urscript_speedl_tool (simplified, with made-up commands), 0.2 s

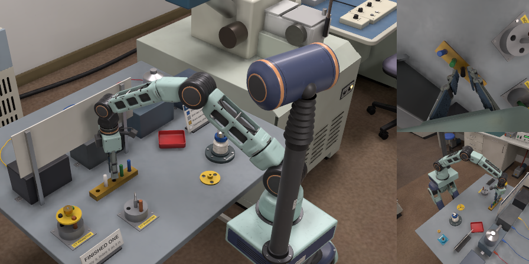R -273 1246 1438, 0 100 0, 33 0 -94, 27. Base. Camera 1317, 2 59 80, 100 -3 0

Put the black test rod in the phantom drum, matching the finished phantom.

speedl(in_tool([0.000, 0.001, 0.002, 0.00, 0.00, 0.00]), a=5)
rq_move(253)
set_base([0.000, 0.000, 0.00])
